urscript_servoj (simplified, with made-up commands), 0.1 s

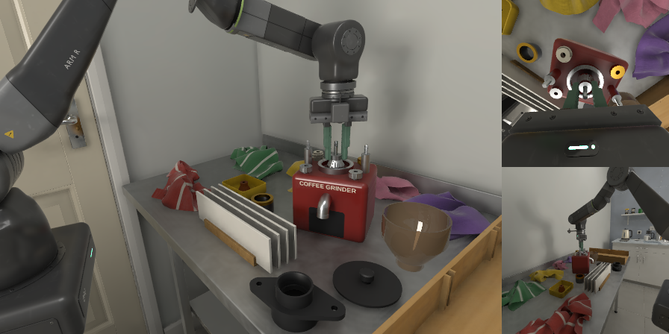R joints -4 52 57 0 71 -59, 695 -24 175, 0 0 -100, 89 -46 0, 23. Torso joints 460. Base. Camera 306 -564 396, 31 88 -35, 93 -36 -7
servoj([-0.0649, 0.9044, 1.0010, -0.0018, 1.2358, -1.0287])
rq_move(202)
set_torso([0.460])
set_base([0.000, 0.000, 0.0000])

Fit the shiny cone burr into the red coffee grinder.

rq_move(171)
